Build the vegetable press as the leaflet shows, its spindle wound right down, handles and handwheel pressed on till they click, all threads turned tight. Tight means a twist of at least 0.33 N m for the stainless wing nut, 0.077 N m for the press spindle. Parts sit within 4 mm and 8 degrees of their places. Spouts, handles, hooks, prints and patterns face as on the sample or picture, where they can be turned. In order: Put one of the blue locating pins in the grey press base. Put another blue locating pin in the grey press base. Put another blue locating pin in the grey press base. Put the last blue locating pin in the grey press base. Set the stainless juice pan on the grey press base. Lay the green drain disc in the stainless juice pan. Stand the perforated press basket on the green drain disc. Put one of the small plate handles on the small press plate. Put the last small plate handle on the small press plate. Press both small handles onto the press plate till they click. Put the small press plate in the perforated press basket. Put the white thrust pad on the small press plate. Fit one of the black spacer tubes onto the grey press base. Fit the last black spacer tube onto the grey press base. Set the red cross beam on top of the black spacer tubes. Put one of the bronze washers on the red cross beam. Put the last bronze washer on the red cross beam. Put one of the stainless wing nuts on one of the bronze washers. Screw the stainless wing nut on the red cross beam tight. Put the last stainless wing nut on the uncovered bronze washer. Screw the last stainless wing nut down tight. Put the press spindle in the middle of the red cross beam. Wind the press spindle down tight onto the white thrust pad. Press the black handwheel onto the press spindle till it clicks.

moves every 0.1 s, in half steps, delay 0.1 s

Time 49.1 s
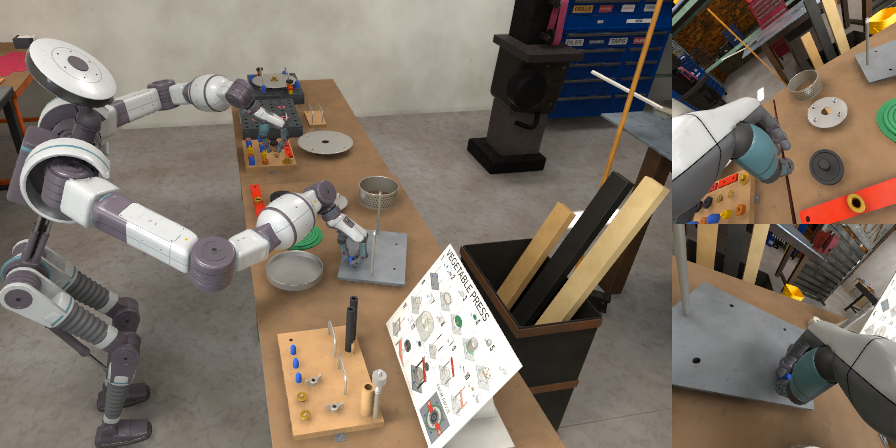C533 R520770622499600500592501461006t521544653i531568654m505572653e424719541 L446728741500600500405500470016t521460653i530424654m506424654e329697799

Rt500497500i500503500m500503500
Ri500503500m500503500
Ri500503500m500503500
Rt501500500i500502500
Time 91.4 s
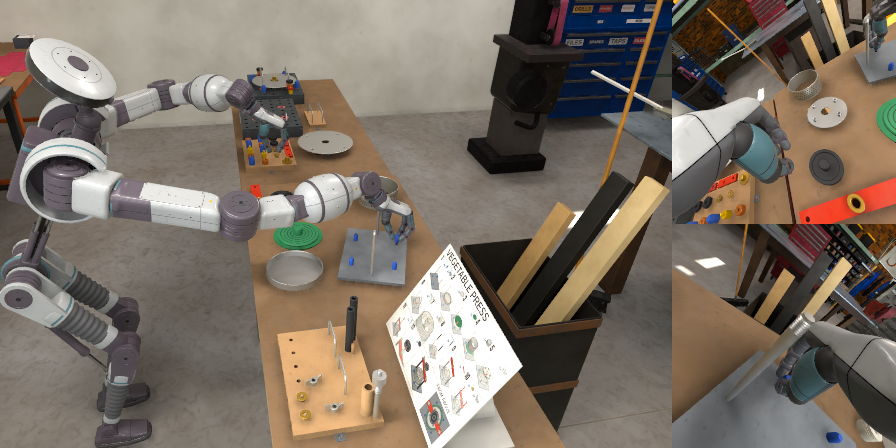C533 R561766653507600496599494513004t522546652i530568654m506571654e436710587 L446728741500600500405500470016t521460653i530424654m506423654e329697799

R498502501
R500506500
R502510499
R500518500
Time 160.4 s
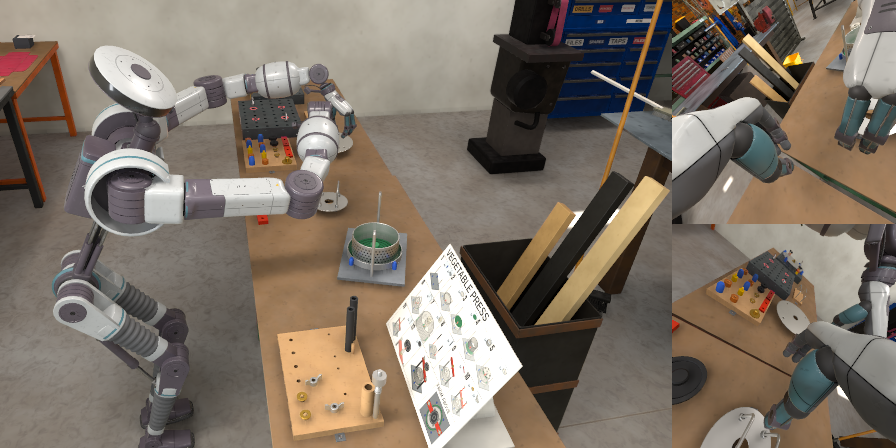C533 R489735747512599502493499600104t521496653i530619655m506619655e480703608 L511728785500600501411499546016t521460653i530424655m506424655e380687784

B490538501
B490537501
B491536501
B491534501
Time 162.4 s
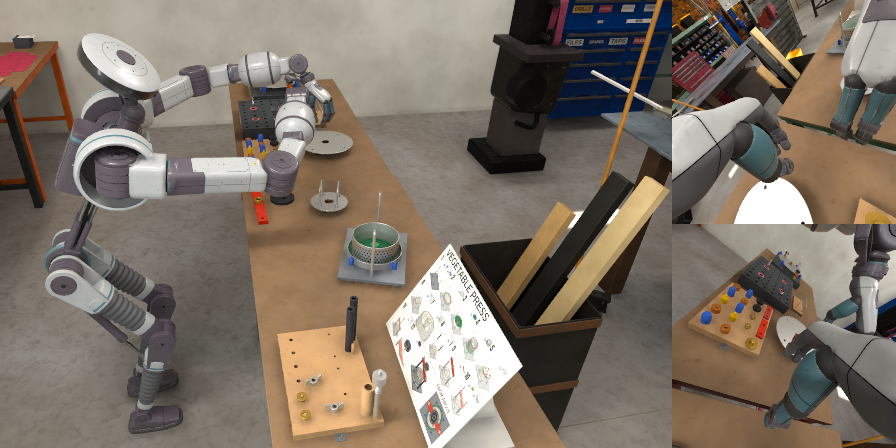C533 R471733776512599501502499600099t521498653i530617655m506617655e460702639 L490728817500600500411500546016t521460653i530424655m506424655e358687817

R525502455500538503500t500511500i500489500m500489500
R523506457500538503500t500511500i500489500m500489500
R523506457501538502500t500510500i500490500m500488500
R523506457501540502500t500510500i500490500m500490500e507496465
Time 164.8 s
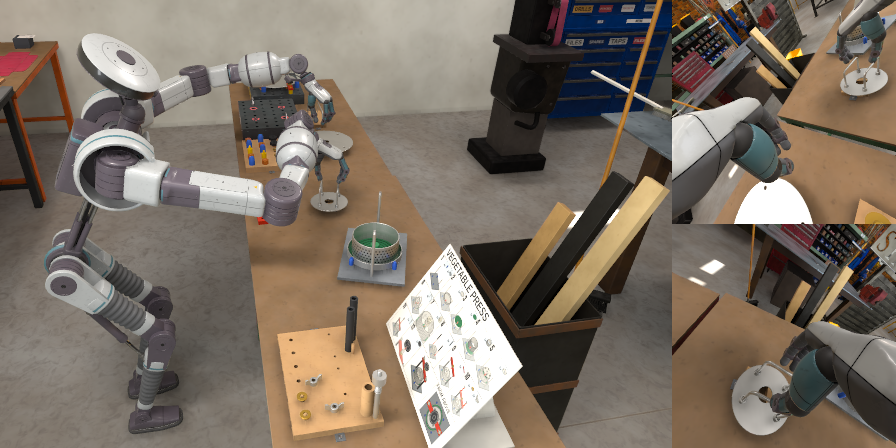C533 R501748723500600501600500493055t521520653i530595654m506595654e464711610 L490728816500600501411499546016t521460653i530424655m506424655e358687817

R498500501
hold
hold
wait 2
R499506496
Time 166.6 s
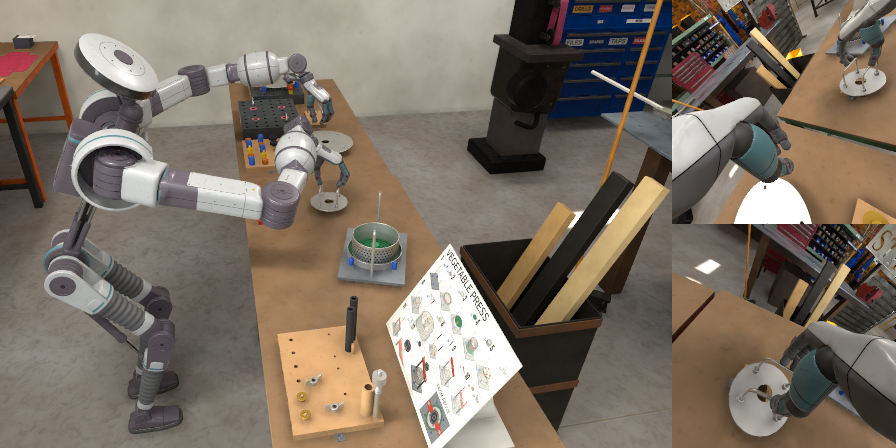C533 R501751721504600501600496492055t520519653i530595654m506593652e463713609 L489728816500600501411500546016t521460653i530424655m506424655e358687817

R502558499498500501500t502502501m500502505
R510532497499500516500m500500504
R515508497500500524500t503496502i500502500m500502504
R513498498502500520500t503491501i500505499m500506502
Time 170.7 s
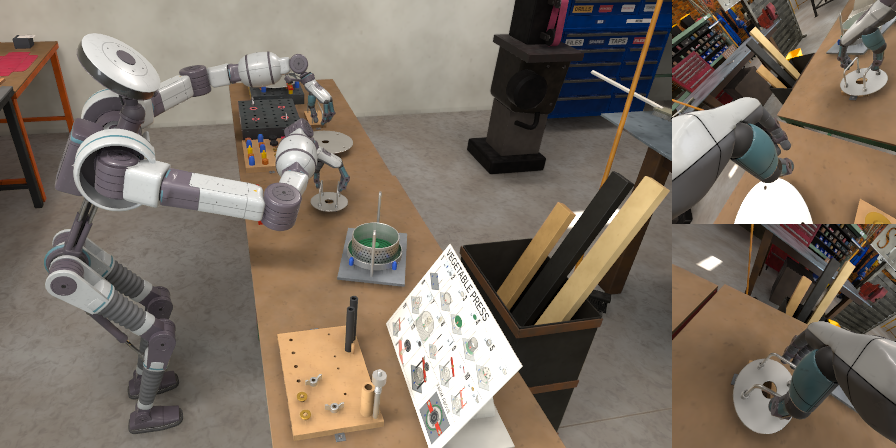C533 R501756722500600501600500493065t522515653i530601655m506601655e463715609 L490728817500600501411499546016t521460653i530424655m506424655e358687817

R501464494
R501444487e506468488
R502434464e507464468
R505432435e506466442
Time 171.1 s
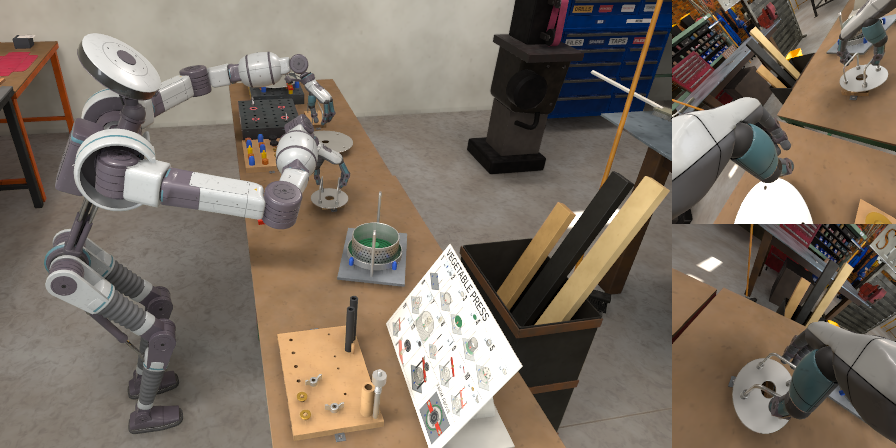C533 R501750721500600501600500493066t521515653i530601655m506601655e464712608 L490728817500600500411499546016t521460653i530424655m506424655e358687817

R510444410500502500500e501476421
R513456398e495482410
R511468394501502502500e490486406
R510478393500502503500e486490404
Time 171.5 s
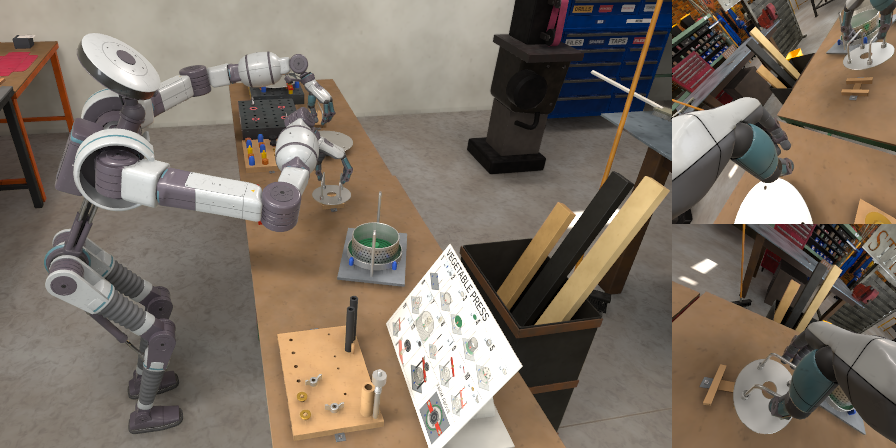C533 R503738705501600501600499493066t521515653i530601655m506601655e464706593 L490728816500600500411500546016t521460653i530424655m506424655e358687817

R512480393498504501500e482490405
R515482394e477490409
R521482395e472488409
R526482395498502501500e471488415
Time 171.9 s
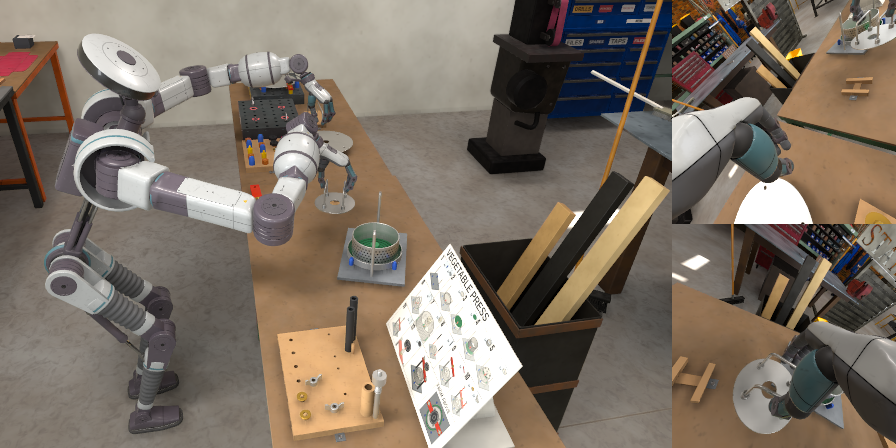C533 R506735682501600501600499491066t521515653i530601655m506601655e461705573 L490728817500600500411499546016t521460653i530424655m506424655e358687817

R532482396500504500500e469488419
R540480401e470486426
R551480405500502500500e472486439
R561482413498502501500e476488453
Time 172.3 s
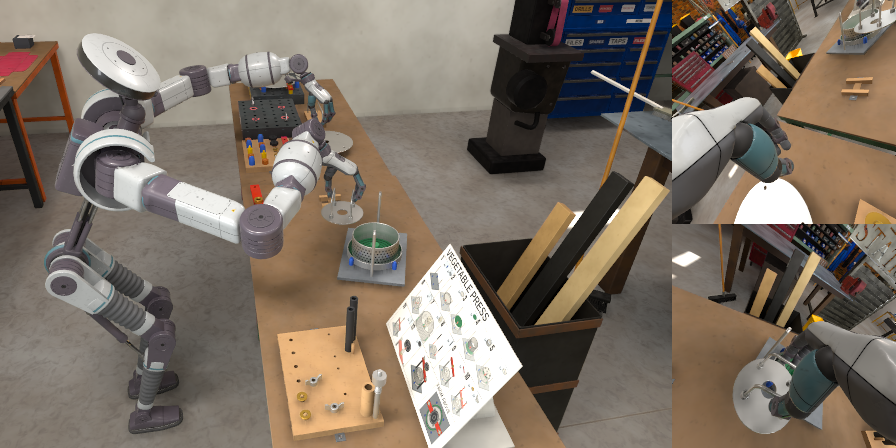C533 R513731661501600501599499489066t521515653i530601655m506601655e454702555 L490728816500600501411499546016t521460653i530424655m506424655e358687817

R572484422e482486464
R582486429500502500500e489488478
R582490439499504498500e494492487
R575500447e496494491
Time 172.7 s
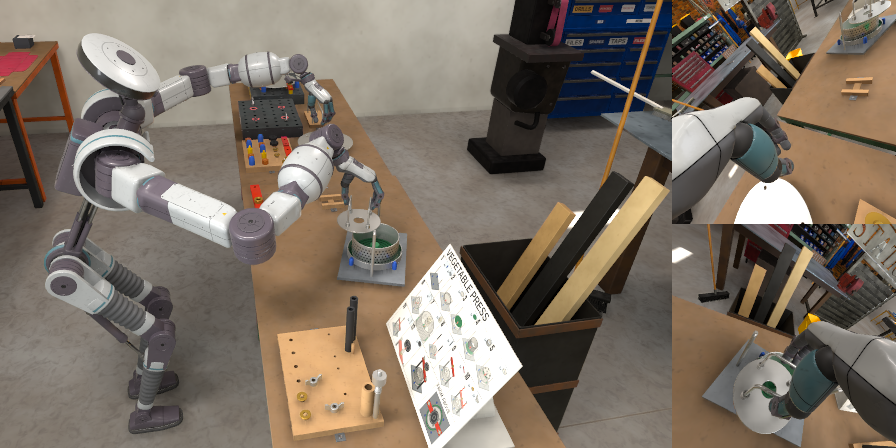C533 R528729644500600500599500488066t521515653i530601655m506601655e451700547 L490728816500600501411499546016t521460653i530424655m506424655e358687817

R555512461e497502495
R528522478
R510518493
hold
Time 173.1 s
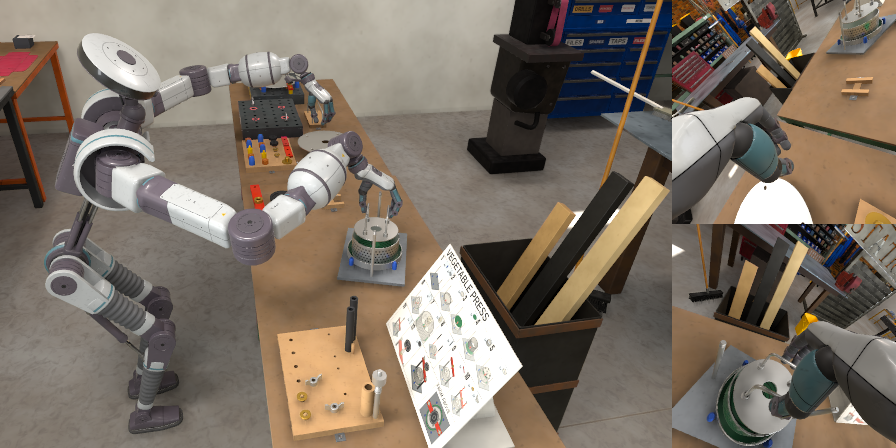C533 R541731636500600500599500487066t521515653i530601655m506601655e450700546 L490728816500600501411499546016t521460653i530424655m506424655e358687817

Rt501511499
R498496501
hold
hold
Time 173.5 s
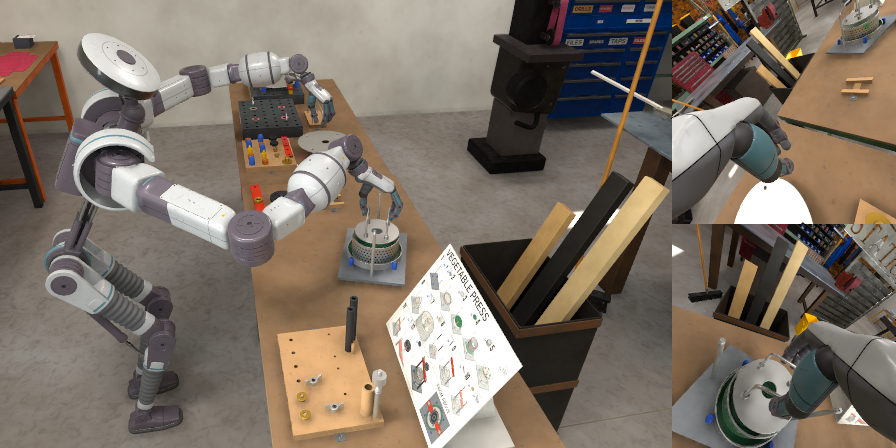C533 R541733636501600500599499486066t521515653i530601655m506601655e450701546 L490728817500600501411499546016t521460653i530424655m506424655e358687817

hold
hold
hold
hold
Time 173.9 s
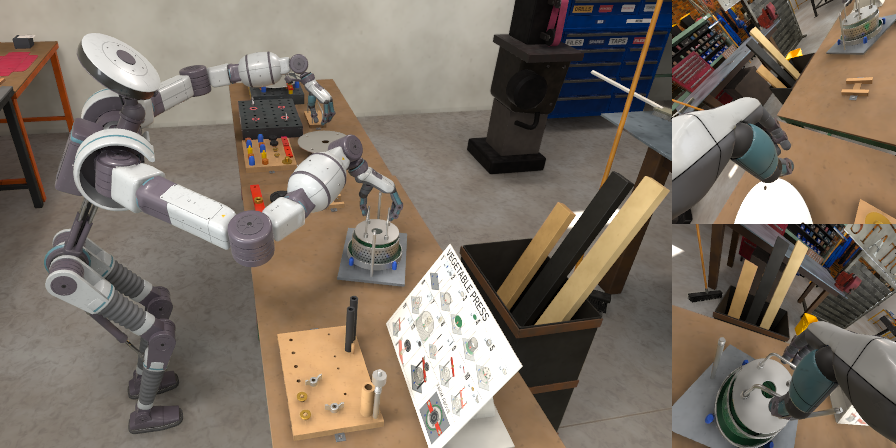C533 R541733636501600500599499486066t522515653i530601655m506601655e450701546 L490728816500600501411499546016t521460653i530424655m506424655e358687817

hold
hold
hold
hold
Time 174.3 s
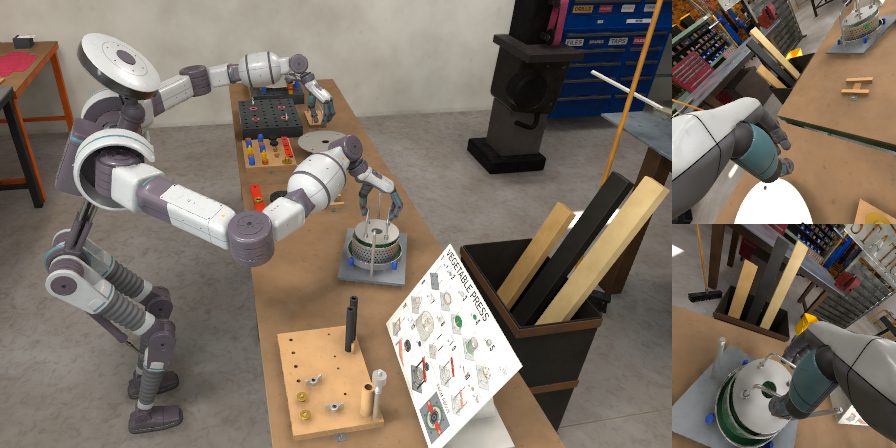C533 R541733636501600500599499486066t522515653i530601655m506601655e450701546 L490728816500600501411499546016t521460653i530424655m506424655e358687817

hold
hold
hold
hold
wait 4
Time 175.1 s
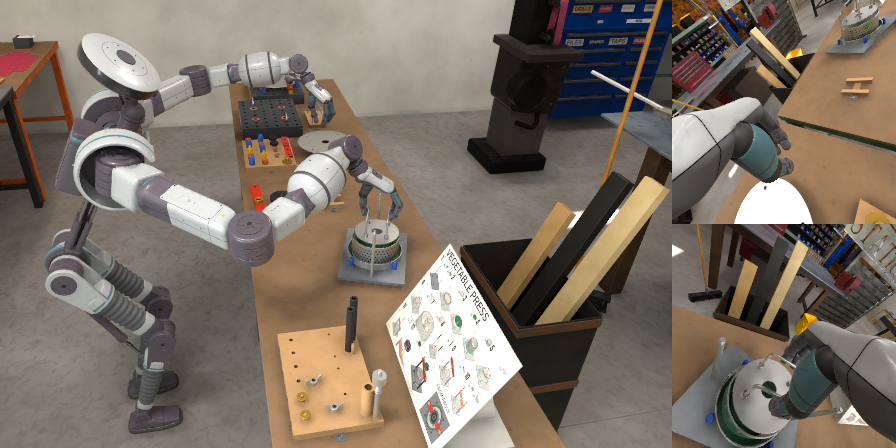C533 R541733636501600500599499486066t522515653i530601655m506601655e450701546 L490728816500600501411499546016t521460653i530424655m506424655e358687817

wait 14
Ri499493499
hold
hold
R498502501
R498508501501502502500
R498510501t500511499i500493500
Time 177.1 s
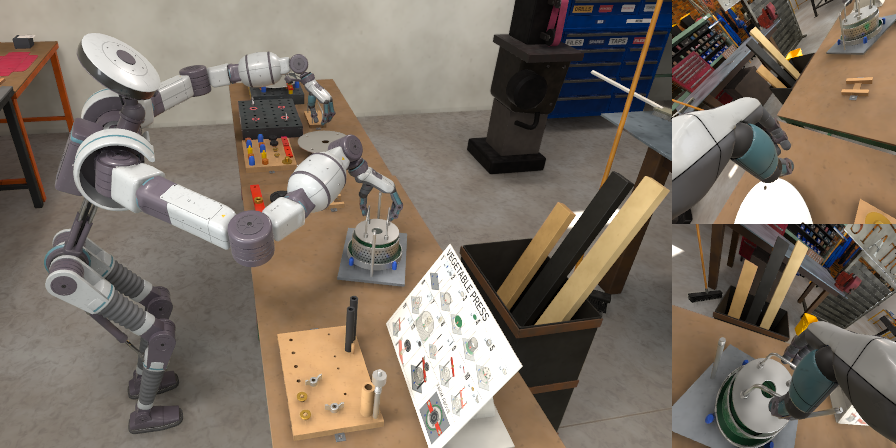C533 R541733636501600500599499486065t522515653i529601654m506601655e450701546 L490728816500600501411499546016t521460653i530424655m506424655e358687817

R498510501
R498512501
R497516500
R499524498
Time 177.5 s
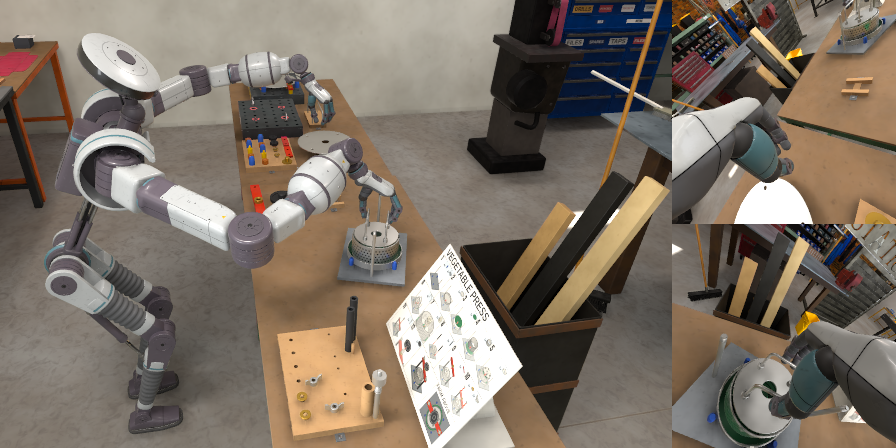C533 R541736636500600500599500486065t521515653i530601655m506601655e450703546 L490728816500600501411499546016t521460653i530424655m506424655e358687817

R500534500
R500542500
R498544501e497510495
R500538500
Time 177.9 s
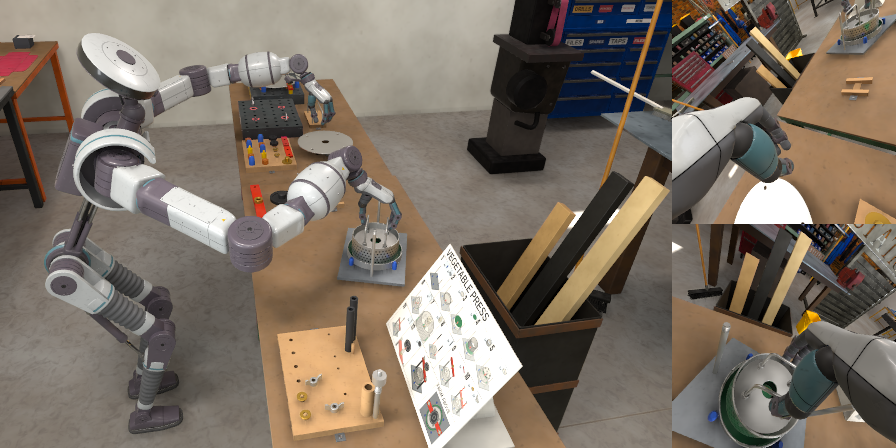C533 R541744636500600500599500486065t521515653i530601655m506601655e449706545 L490728816500600501411499546016t521460653i530424655m506424655e358687817

R500528500
R498520501
R497516500
hold
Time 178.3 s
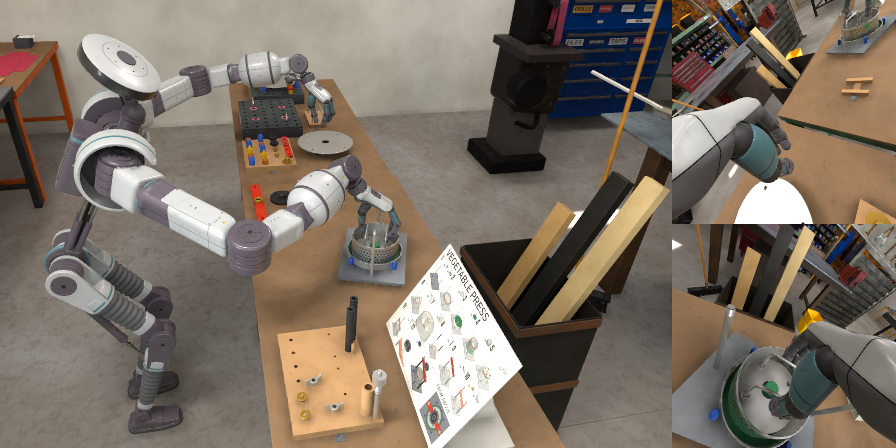C533 R541751636500600500599500486065t521515653i530601655m506601655e448708545 L490728816500600501411499546016t521460653i530424655m506424655e358687817

R500502500
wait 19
R500502500t500507500i500495500m500498500
R500504500t500502500i500499500m500499500
Rt500499500i500501500m500501500
hold
Rt500499500i500501500m500501500
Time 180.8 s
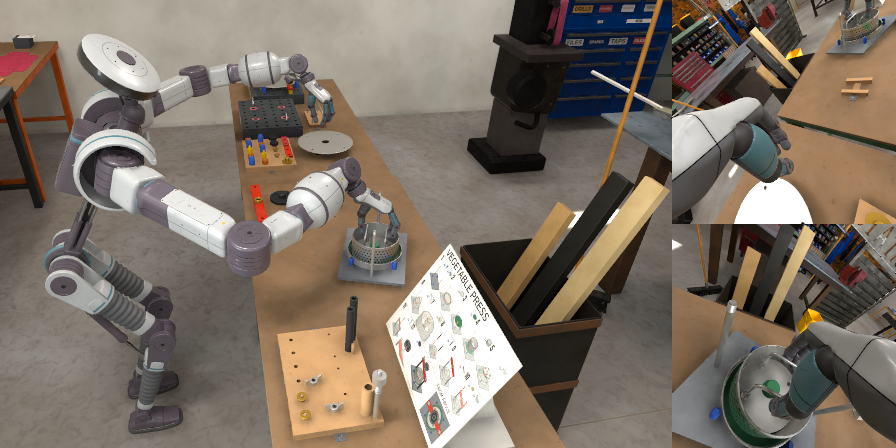C533 R540752636500600500599500486066t521515653i530601655m506600655e448709545 L490728816500600501411499546016t521460653i530424655m506424655e358687817

Rt500499500i500501500m500502500
Rt500496500i500503500m500504500
Rt500494500i500506500m500507500
hold
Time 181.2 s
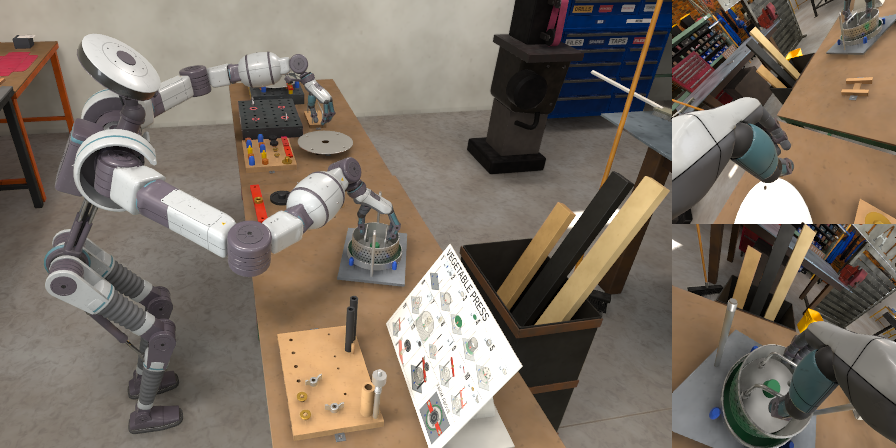C533 R541752636500600500599500486070t521513653i530603655m506603655e448709545 L490728816500600501411499546016t521460653i530424655m506424655e358687817

hold
R500498500
hold
hold
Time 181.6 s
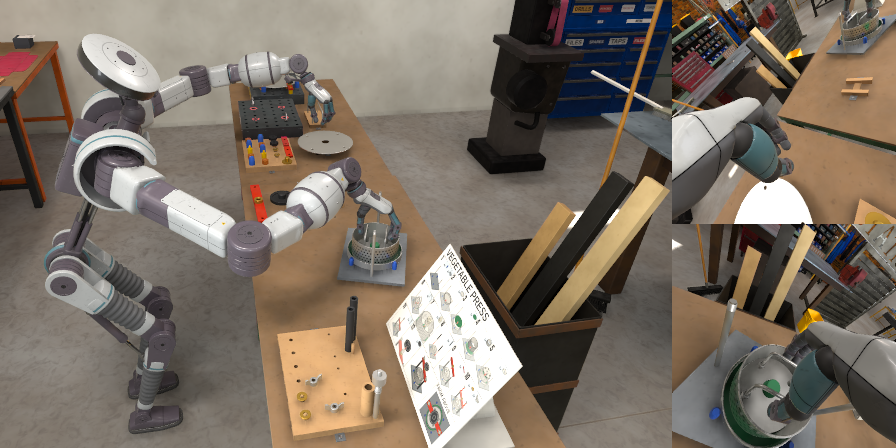C533 R540752636500600500599500486080t521508653i530608655m506608655e448709545 L490728816500600501411499546016t521460653i530424655m506424655e358687817

hold
R500482500
R502464499t500504500i500499500m500498500
R502450499t500507500i500495500m500495500
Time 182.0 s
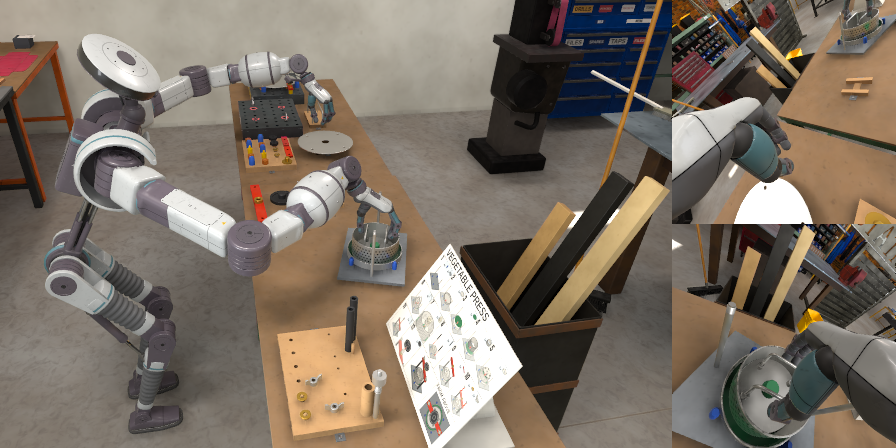C533 R541750636500600500599500486080t521508653i530608655m506608655e448708545 L490728816500600501411499546016t521460653i530424655m506424655e358687817

R504452495i500492500m500491500
R515460477499496498500t500506500i500495500m500495500
R530474452500492497500t500504500i500495500m500495500e488482476
R543488426500490497500t500504500i500496500m500496500e480484465
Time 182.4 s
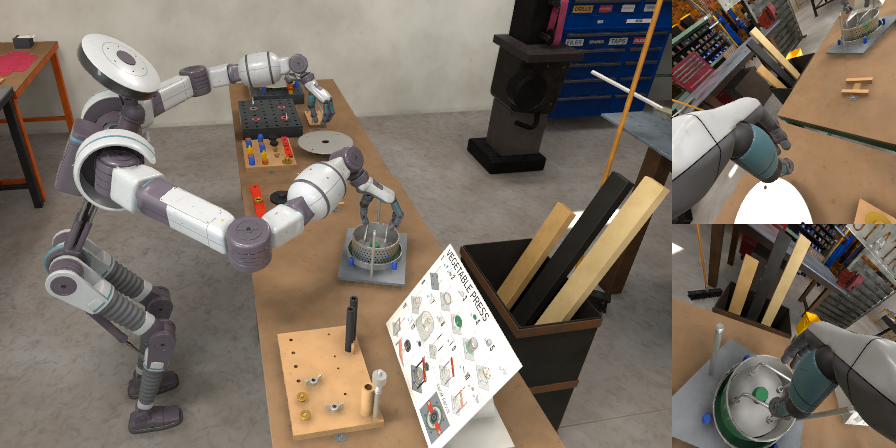C533 R543741633501600500599499487066t521515653i530601655m506601655e449705544 L490728817500600500411500546016t521460653i530424655m506424655e358687817

R551494410500488497500t500502500i500498500m500498500e476488463
R557500403500488497500t500500501i500499500m500499500e475496464
R558502405500488497500t500501500i500499500m500499500e478496469
R556508406500488497500t500505500i500496500m500497500e483498476
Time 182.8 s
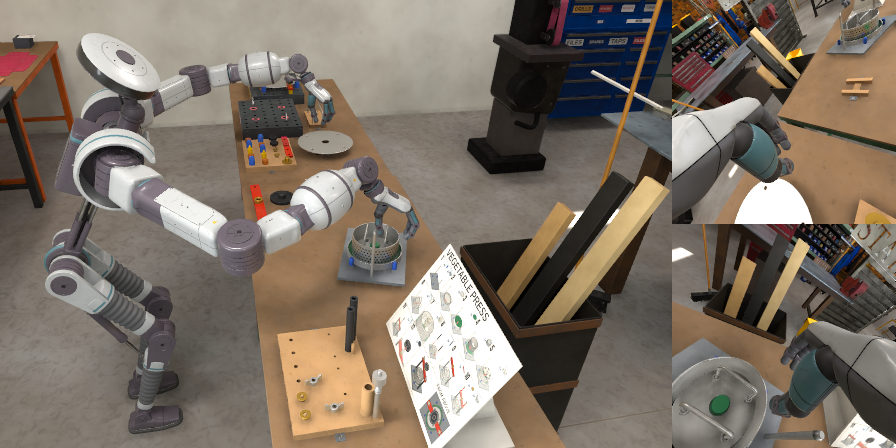C533 R554740615502600500600498496061t521517653i530599655m506598655e444702537 L490728816500600501411499546016t521460653i530424655m506424655e358687817

R558510405500488497500t500501500i500499500m500499500e486496480
R556518406502488496500
R555530407501488494500
R552546414499488496500
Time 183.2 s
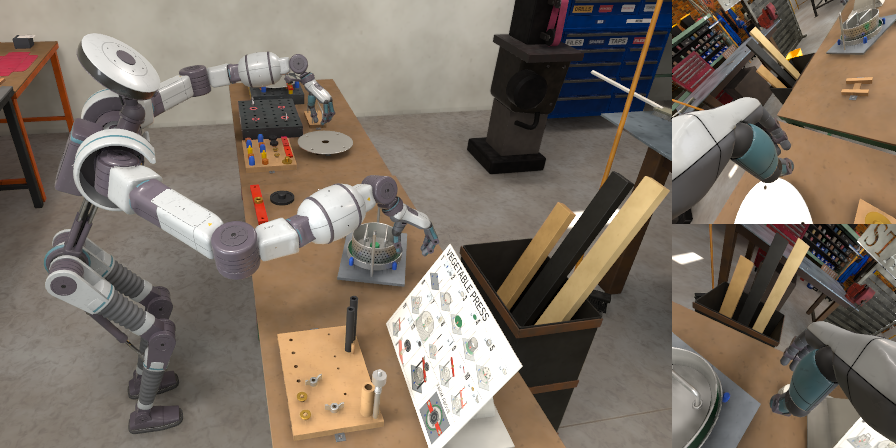C533 R567742596504600501600496505058t521519653i530597655m506597655e442702533 L490728817500600501411499546016t521460653i530424655m506424655e358687817

R546560423500490497500
R536576443500492497500
R524582461e498524504
R511570480499498498500
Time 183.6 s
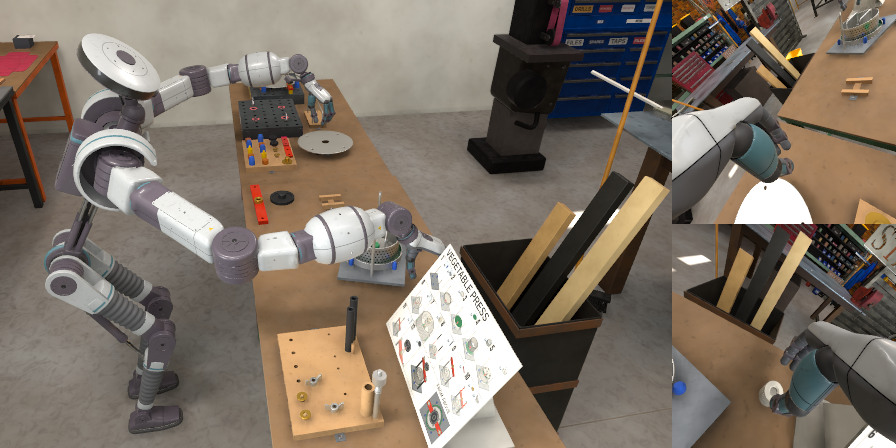C533 R576756581505600501599495512058t521519653i530597655m506597655e441706534 L490728816500600501411499546016t521460653i530424655m506424655e358687817

R504546492
R501524502
hold
R498502501
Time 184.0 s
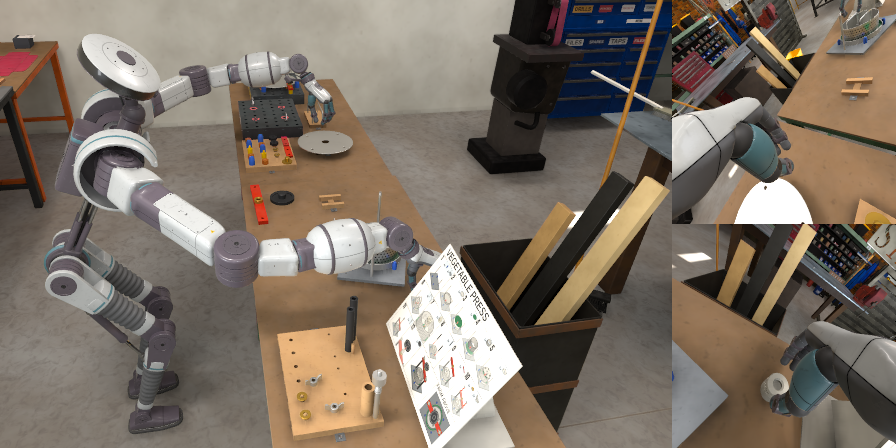C533 R577764580505600501599495513058t521519653i530597655m506597655e441710535 L490728816500600501411499546016t521460653i530424655m506424655e358687817

hold
hold
hold
R500514500
R497526500502498499500
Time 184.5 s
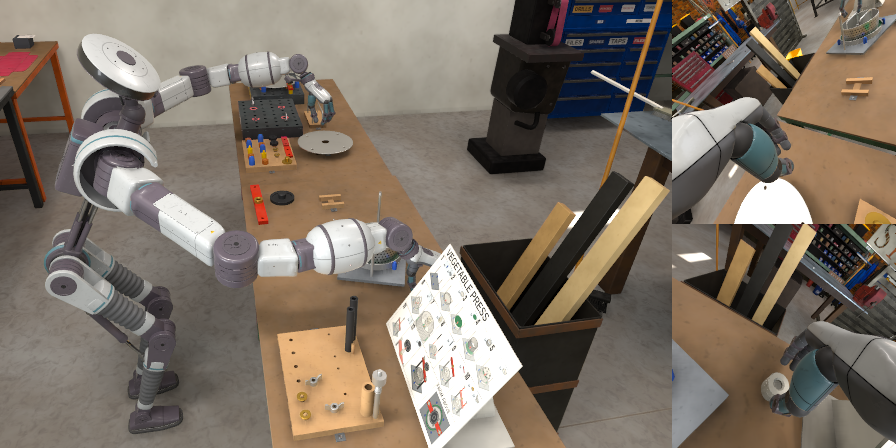C533 R577765580506600501599494512058t521519653i530597655m506597655e441710535 L490728816500600501411499546016t521460653i530424655m506424655e358687817

R497532500
R499524498t500501500i500498500m500498500
R500516500t500505500i500495500m500495500
Rm500495500
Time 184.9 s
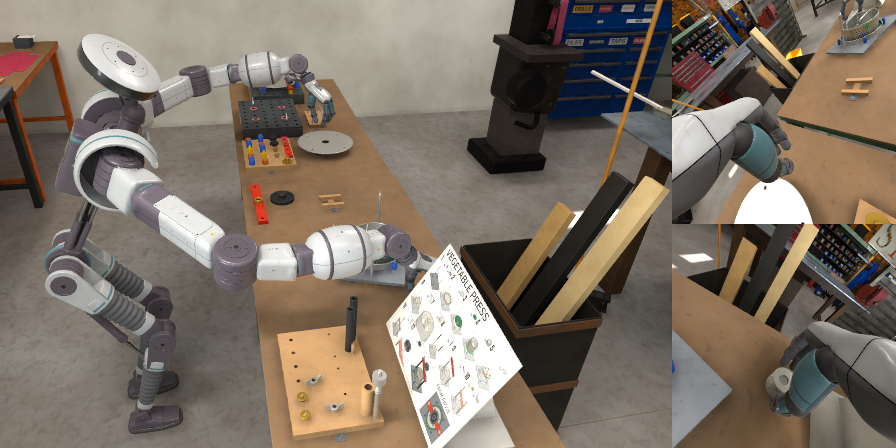C533 R577770580506600502599494513057t521519653i530597655m506596655e441712534 L490728816500600501411499546016t521460653i530424655m506424655e358687817

Rt500505500i500495500m500495500
R500500500t500504500i500495500m500495500
Rt500504500i500495500m500495500
Rt500504500i500495500m500494500
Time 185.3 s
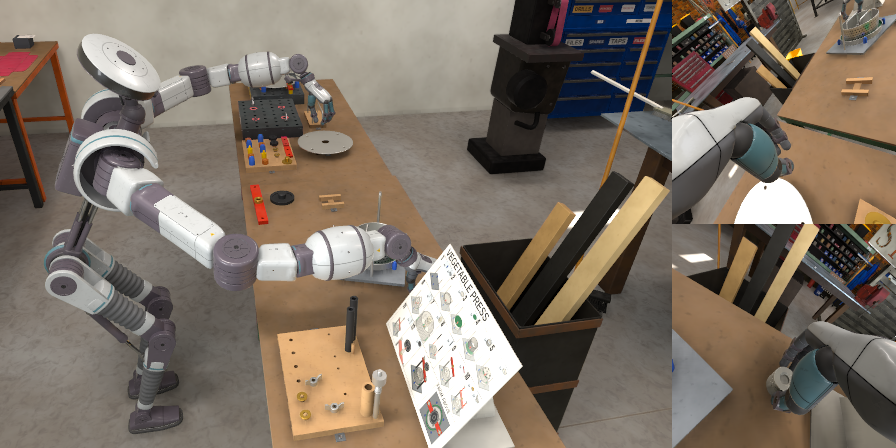C533 R577771580506600502599494513045t521525654i529590655m506589655e441712535 L490728817500600501411499546016t521460653i530424655m506424655e358687817

Rt500505500i500498500m500494500
Rt500502500m500499500
Rt500507499i500496499m500499499
Rt501512497i500492498m500497498
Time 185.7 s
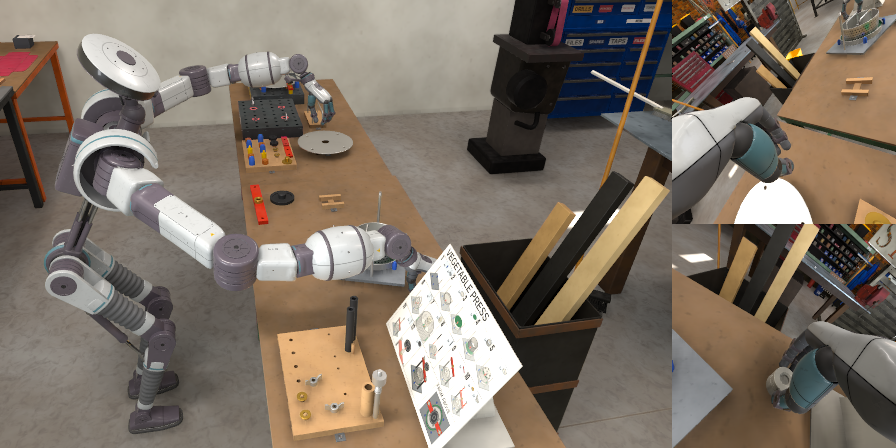C533 R577771580506600502599494513042t521526654i529588655m506587655e441712535 L490728816500600501411499546016t521460653i530424655m506424655e358687817

R500498500t501515497i500491498m500495498
R500482503i500491498
R496460505499498498500t501513498
R489436520499488498500t501510498i500493499
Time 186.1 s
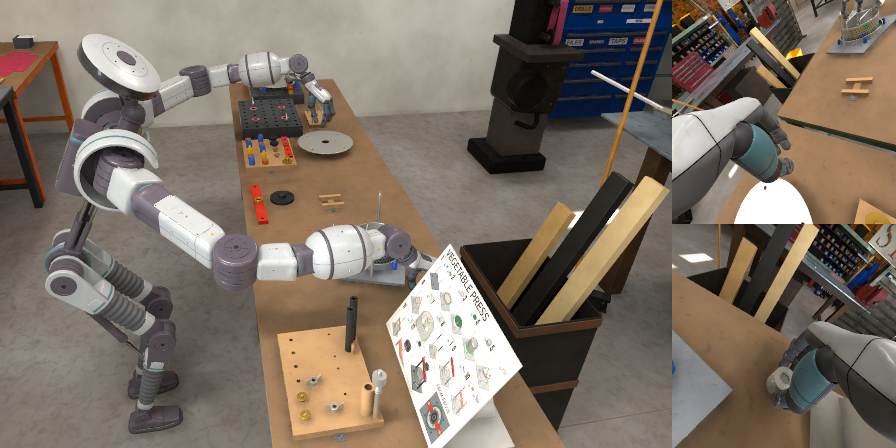C533 R577768580506600502599494513039t521527653i530587654m506587654e441712534 L490728816500600501411499546016t521460653i530424655m506424655e358687817

R477426536500476500500e495470486
R467430550501468502500t501511498
R465442554501462502500t501513498i500492499
R464456560501460502500t501515497i500491498m500495499
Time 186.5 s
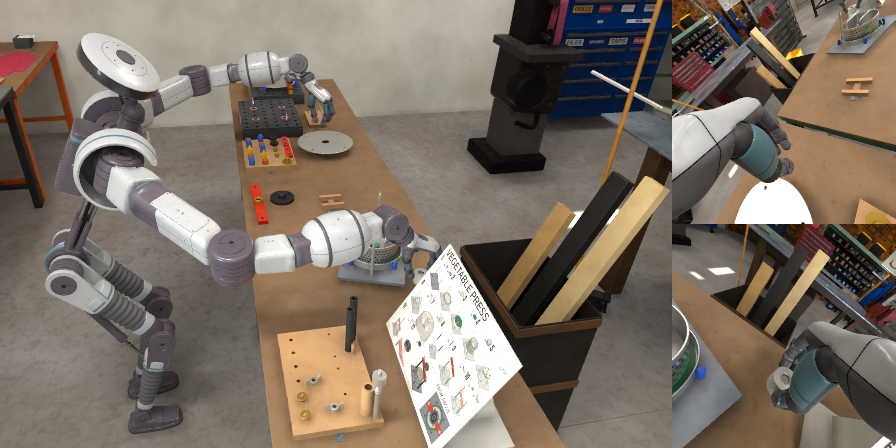C533 R571754588507600502595493531040t521527653i530587655m506586654e439707532 L490728817500600501411499546016t521460653i530424655m506424655e358687817

R464460560501460502500i500490498
R464464560501460502500
R464468560501460502500
R463470563501460502500e509492509
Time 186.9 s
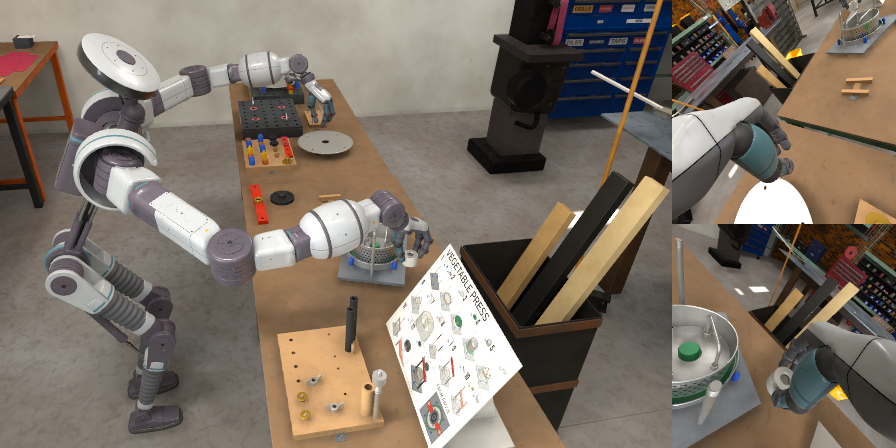C533 R563746600506600503582493556039t521527653i530587655m506586655e439706531 L490728816500600501411499546016t521460653i530424655m506424655e358687817

R462470561501460502500
R462472561501460502500
R464474560501460502500
R464478560501460502500
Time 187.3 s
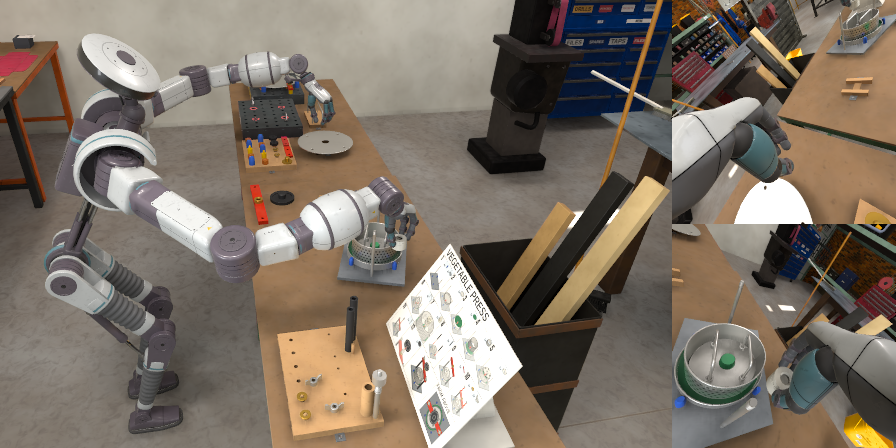C533 R555740612505600505563493577039t521527653i530587655m506586655e441705533 L490728816500600501411499546016t521460653i530424655m506424655e358687817

R464480560501460502500
R463484563500460503500
R464490560500462503500e522498531
R464498560501462502500e522500531
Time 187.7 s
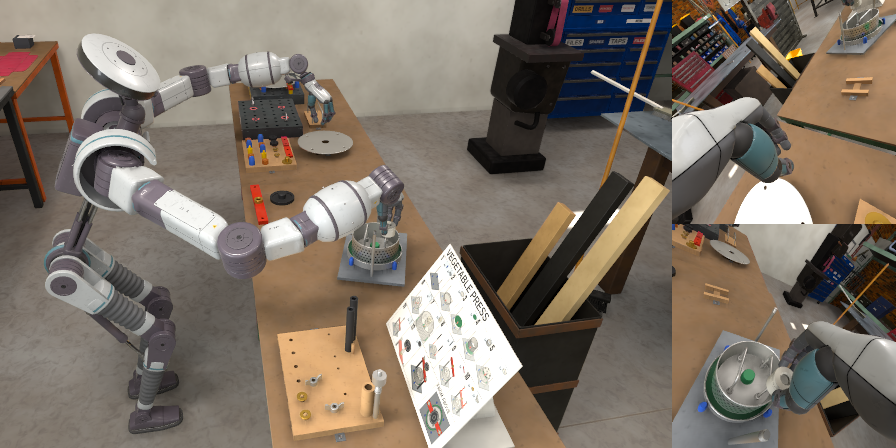C533 R547736625503600505538494592039t521527653i530587655m506586655e445706538 L490728816500600501411499546016t521460653i530424655m506424655e358687817

R466510556501462502500
R472532544501470502500
R485548528500482500500
R494556512t501513498i499492498
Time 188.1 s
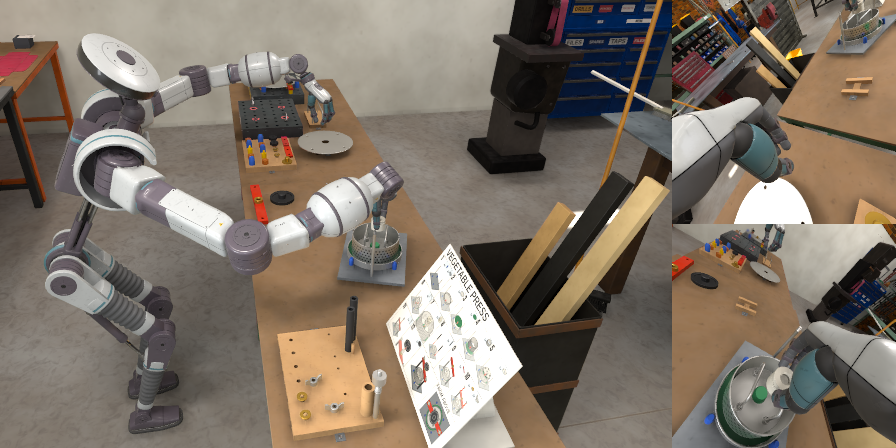C533 R540740635501600506516494599039t521527653i530587655m506586655e448707544 L490728817500600501411499546016t521460653i530424655m506424655e358687817

R497556502500498503500t501510498i499493498
R499550498
R500540500m501496499
R500524500t501511498
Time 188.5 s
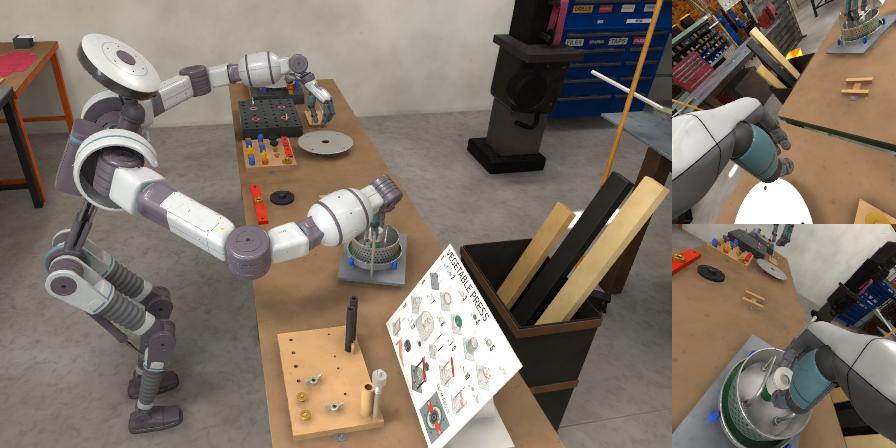C533 R540751636500600506514494599039t521527653i530586654m505586655e448712546 L490728816500600501411499546016t521460653i530424655m506424655e358687817

hold
hold
hold
R500506500500500497500e498496494
R501512502
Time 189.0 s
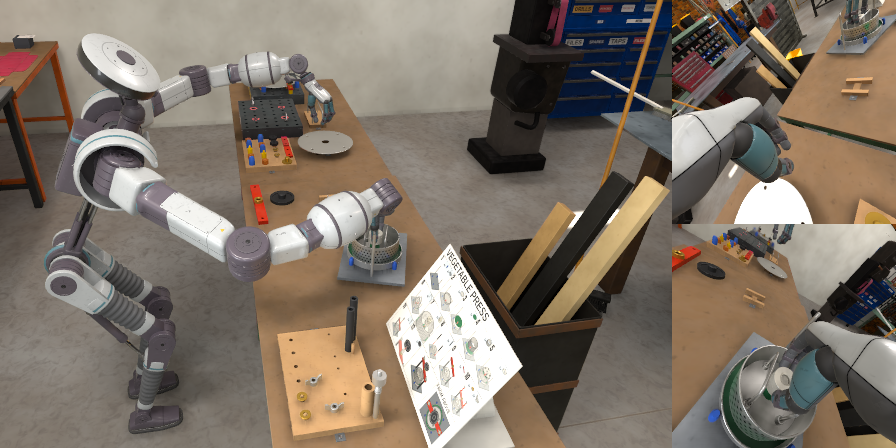C533 R540753636500600506514494599039t521527653i530586654m506586655e447714545 L490728816500600501411499546016t521460653i530424655m506424655e358687817

R500516500503500498500
R498514501503500498500
R499510498
R500506500
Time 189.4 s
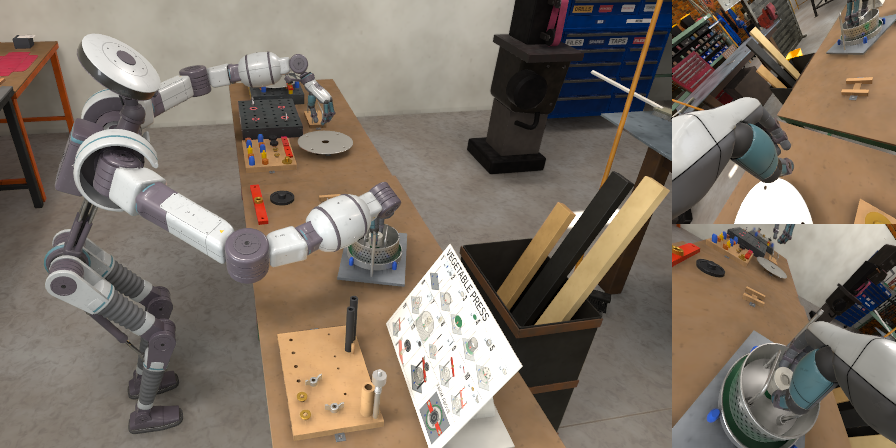C533 R540756636502600507514493599039t521527653i530586654m506586655e446715544 L490728817500600501411499546016t521460653i530424655m506424655e358687817

R501508502
R500514503
R500518500
R500524500t501512498
